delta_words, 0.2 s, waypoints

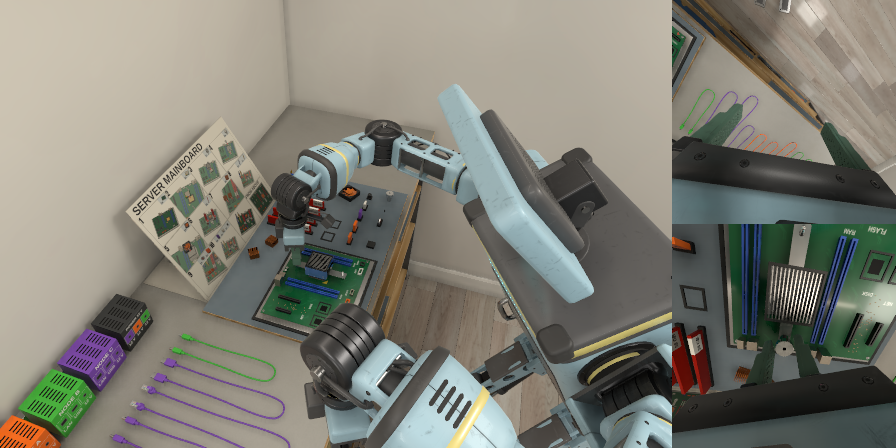R -96 876 800, 0 100 0, 5 0 -100, 28. L 10 648 269, 0 100 0, 18 0 -98, 110. Base. Camera 947, 0 69 72, 100 0 0

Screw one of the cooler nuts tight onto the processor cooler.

R right 0 ccw 28 close 17 L right 0 B500500500
